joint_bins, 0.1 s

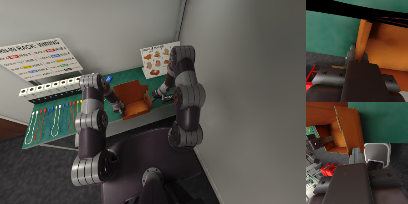R joints 13 40 21 109 77 32 -85, 422 -154 934, 14 50 -86, 0 -87 -50, 0. L joints -10 73 -8 106 1 10 10, 445 119 821, 0 0 -100, 2 -100 0, 13. Torso joints 797. Base. Camera 6 -22 1656, 48 -16 -86, -32 -95 0

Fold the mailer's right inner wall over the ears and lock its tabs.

115 127 126 129 128 117 140 33 128 128 128 128 128 128 128 11 128 128 128 128
